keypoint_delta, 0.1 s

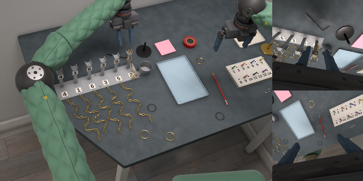R 460 965 853, 0 100 0, 98 0 21, 110. L 68 1106 965, 15 92 -36, 92 0 39, 40. Camera 1228, 9 84 54, 99 -10 0

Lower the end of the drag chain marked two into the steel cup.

R500500500500500500500500500 L506535485501501499501501499
